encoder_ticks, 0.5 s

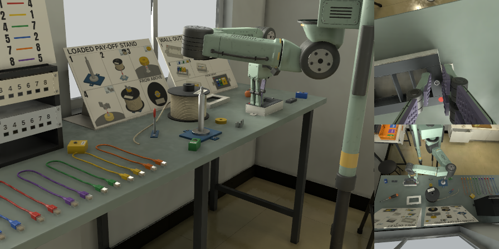R joints -15 95 88 131 85 89 92, 457 -278 56, 1 0 -100, 47 89 1, 16. Torso joints 618. Base. Camera 94 1282 464, 37 -88 -31, -92 -39 1
1875,3126,3046,3540,3017,3059,3092,16,618,0,0,2048

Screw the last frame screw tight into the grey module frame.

1885,3153,3060,3527,3002,3031,2308,16,619,0,0,2048
